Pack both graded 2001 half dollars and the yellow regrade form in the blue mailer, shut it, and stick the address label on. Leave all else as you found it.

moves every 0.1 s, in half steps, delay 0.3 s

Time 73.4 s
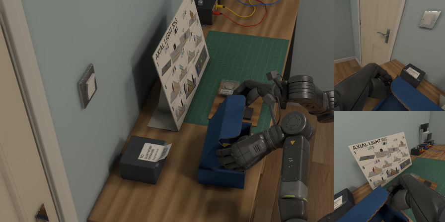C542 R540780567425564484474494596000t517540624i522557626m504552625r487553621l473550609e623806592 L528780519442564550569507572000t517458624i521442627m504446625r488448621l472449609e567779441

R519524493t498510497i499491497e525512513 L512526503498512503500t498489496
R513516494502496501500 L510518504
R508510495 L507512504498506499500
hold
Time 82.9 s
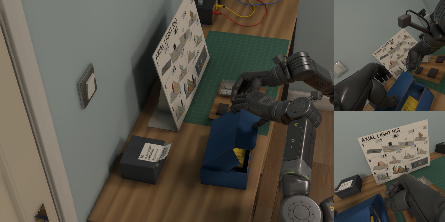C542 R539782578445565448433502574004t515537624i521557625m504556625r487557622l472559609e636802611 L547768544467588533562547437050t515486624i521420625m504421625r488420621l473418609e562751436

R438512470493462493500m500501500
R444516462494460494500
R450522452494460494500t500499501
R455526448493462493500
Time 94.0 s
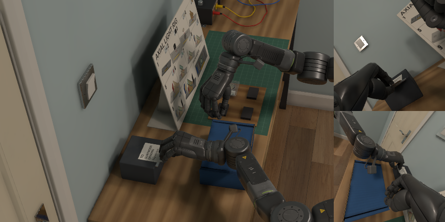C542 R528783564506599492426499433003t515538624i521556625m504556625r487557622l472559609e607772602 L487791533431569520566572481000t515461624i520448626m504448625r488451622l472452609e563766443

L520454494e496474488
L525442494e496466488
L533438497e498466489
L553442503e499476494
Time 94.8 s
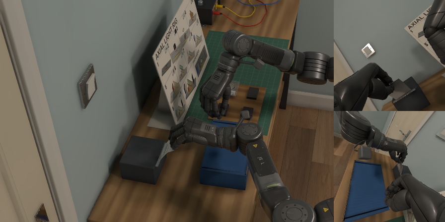C542 R528783564506599492426499433003t515538624i521556625m504556625r487557622l472559609e607772602 L499775532431569520566572481000t515460624i520448626m504448625r488452621l472452609e562758439

L617502525501496503500e497512546
L613504524501496503500e497514553
L604502523e500512557
L581502518e499510549
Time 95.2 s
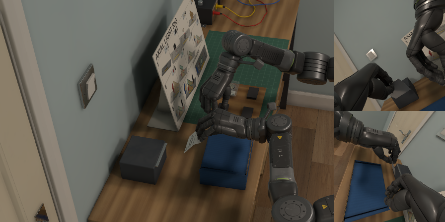C542 R528783564506599492426499433003t515538624i521556625m504556625r487557622l472559609e606772602 L520773536429568519566573483000t515460624i521448626m504448625r488452621l472452609e561760445

L555500511499498502500
L528500504
hold
L503498499
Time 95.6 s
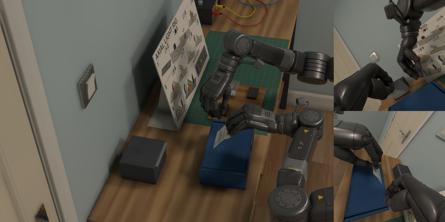C542 R528783564506599492426499433003t515538624i521556625m504556625r487557622l472559609e606773602 L538774540428567518565574484000t515460624i521448626m504448625r488452621l472452609e561762454

hold
hold
L494504501
L488510504
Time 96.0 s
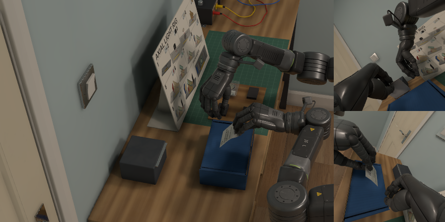C542 R528783564506599492426499433003t515538624i521556625m504556625r487557622l472559609e606772602 L540774541427567517565574484000t515460624i521448626m504448625r488452621l472452609e561762455

L483520508
R502498497 L482528510500502500500
R500500488 L494534506
R499504476 L507534497e504516498
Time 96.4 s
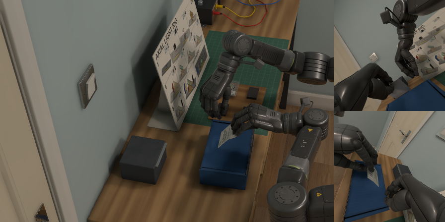C542 R528783564506599492426499433003t515538624i521556625m504556625r487557622l472559609e606772602 L538776542427567517565574484000t515460624i521448626m504448625r488452621l472452609e561763455

R498510458 L519534496e504516500
R497516446 L520534494m501503499e504520500
R496520436500502500500 L518536495e504522500
R495520437 L512532496e504520500
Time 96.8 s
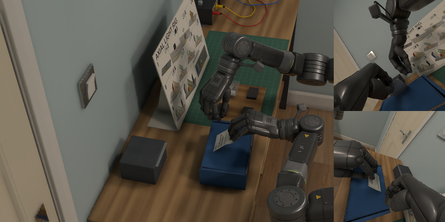C542 R528784560506599492426499433003t515538624i521556625m504556625r487557622l472559609e606773600 L538784542428567517565574484000t515460624i521448626m504448625r488452621l472452609e562766455

R497520446 L508520498e503512502
R499522457500500500500 L506512499
R501526472 L503506499
R503526488
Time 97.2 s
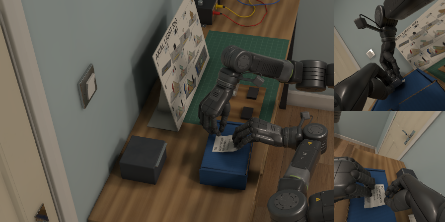C542 R526788547506599492425499433003t515538624i521556625m504556625r487557622l472559609e603776595 L541790542428567517565574484000t515460624i521448626m504448625r488452621l472452609e563770456

R505522496
R504514500
R504510500
hold
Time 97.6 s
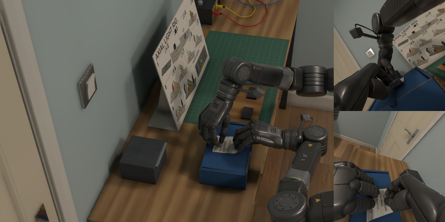C542 R526793544506599492426499433003t515538624i521556625m504556625r487557622l472559609e604779593 L541791542428567517565574484000t515460624i521448626m504448625r488452621l472452609e563771456

Rm500503502
Rt500505499i500498500m500501501
Rt501509497i499496498
Rt501510496i499495498m500499500 Lt500497499i500502499m500502499
